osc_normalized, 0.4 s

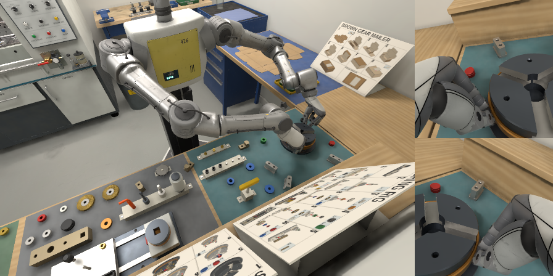R 589 320 45, -15 30 -94, 94 34 -5, 0, tips 17 42 135, 18 55 135, 7 47 79, -11 44 71. L 535 464 43, 7 -33 -94, -94 -34 5, 0, tips 17 -44 135, 18 -56 136, 7 -48 72, -11 -45 64. Camera 897 -240 732, -60 27 -75, 47 88 -6

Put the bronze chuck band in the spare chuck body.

[0.032, -0.091, -0.022, 0.000, 0.000, 0.000, 1.00, 0.000, 0.000, 0.000, 0.000, 0.000, 0.000, 0.000, 0.000, 0.000, 0.000, 0.000, 0.000, -0.032, 0.088, -0.018, 0.008, 0.000, 0.002, 0.99, 0.000, 0.000, 0.000, 0.000, 0.000, 0.000, 0.000, 0.000, 0.000, 0.000, 0.000, 0.000]
